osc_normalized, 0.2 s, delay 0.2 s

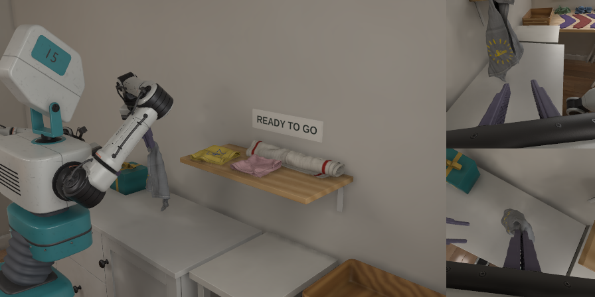R 460 15 359, 35 7 -93, 33 -94 6, 3. L 391 175 217, 31 -79 -52, -93 -37 1, 45. Base. Camera -529 -1360 839, 68 68 -29, 71 -71 -1

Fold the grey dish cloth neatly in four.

[0.030, 0.002, -0.010, 0.019, 0.012, -0.033, 0.92, 0.000, -0.020, 0.000, -0.001, -0.010, 0.003, 0.29, 0.000, 0.000, 0.000]
